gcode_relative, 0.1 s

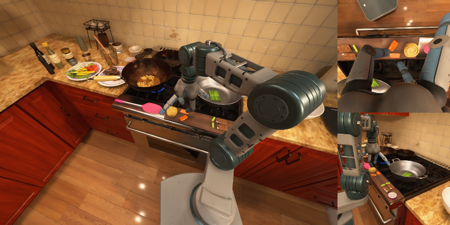R 449 70 1045, 1 0 -100, 92 39 1, 35, tips 0 -27 157, 124 0 138, 0 27 157, -124 0 138. Base. Camera 16 161 1530, 63 -2 -78, -3 -100 0

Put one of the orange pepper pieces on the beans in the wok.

G91 G1 X-1.2 Y0.7 Z-11.8 A0.0 B0.0 C0.0 S35.4
